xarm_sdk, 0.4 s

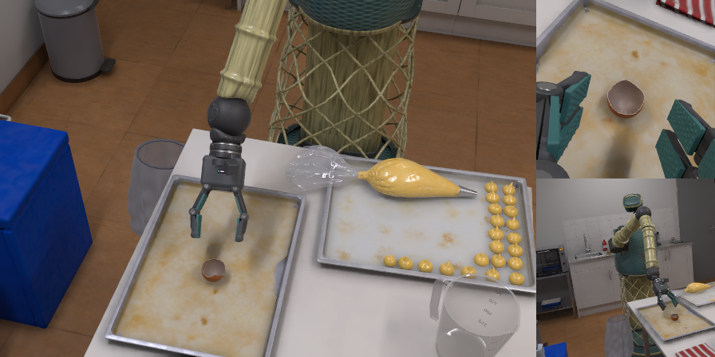R 971 -127 931, 75 10 -65, 14 -99 1, 72. Camera 1821 151 1975, -69 -15 -71, -23 97 2
arm.set_servo_cartesian([971.4, -126.8, 930.9, 179.4, -49.5, 8.3])
arm.set_gripper_position(546)

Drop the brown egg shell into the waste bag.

arm.set_servo_cartesian([990.0, -125.3, 917.3, 179.4, -49.6, 8.3])
